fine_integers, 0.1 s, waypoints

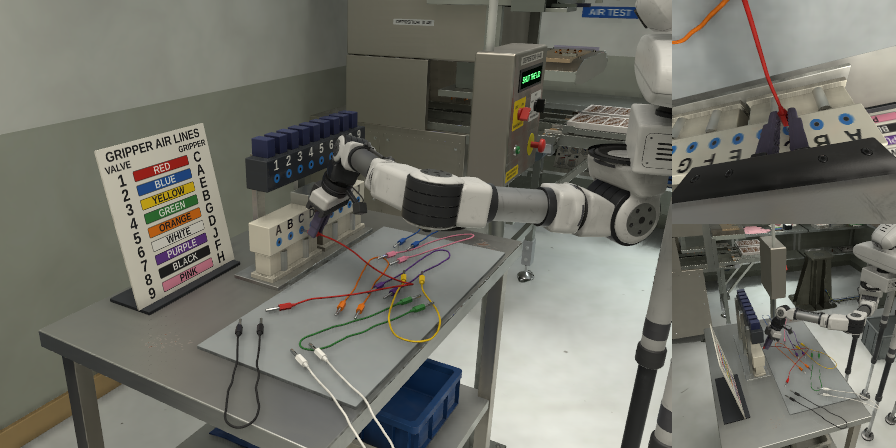R 867 -103 108, 42 -10 -90, 22 98 -1, 13. Base. Camera 346 1189 652, 32 -88 -35, -94 -34 0
86677,-10301,10831,2941,26825,-811,1264,0,0,0

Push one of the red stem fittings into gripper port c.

87530,-10480,10844,2995,26816,-778,0,25,-58,-1
